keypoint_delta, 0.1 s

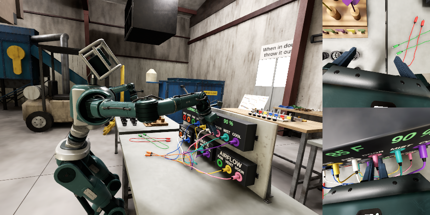R 294 246 800, 49 85 18, 34 0 -94, 13. L -199 246 1446, 37 93 4, 10 0 -99, 110. Base. Camera 469, 1 16 99, 100 -5 0

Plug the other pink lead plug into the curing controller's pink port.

R499500500490502522507502475 L500500500 B500500500
